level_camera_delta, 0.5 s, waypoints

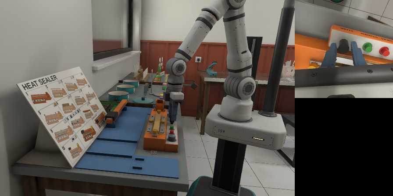R 123 331 886, -1 100 -1, 23 0 -97, 29. Base. Camera 1201, 1 27 96, 100 -3 0

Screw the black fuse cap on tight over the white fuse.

R500500500501370500500 B500500500
